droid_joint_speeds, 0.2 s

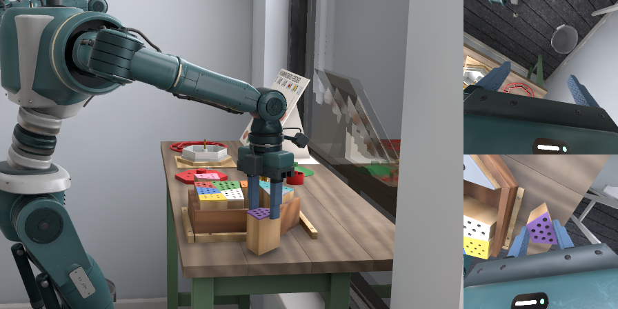R joints 76 107 -95 101 -89 72 -20, 264 -582 923, 0 0 -100, 24 -97 0, 46. L joints 39 108 -31 112 107 -94 12, 305 483 1105, 0 0 -100, 0 100 0, 110. Torso joints 435. Base. Camera -463 -1706 1305, 49 85 -20, 87 -50 1

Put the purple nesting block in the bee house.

[0.35, 0.12, 0.22, 0.10, 0.00, 0.56, -0.05, 0.73, 0.00, 0.00, -0.01, 0.01, 0.00, 0.01, 0.00, 0.00, 0.005, 0.000, 0.000, 0.00]
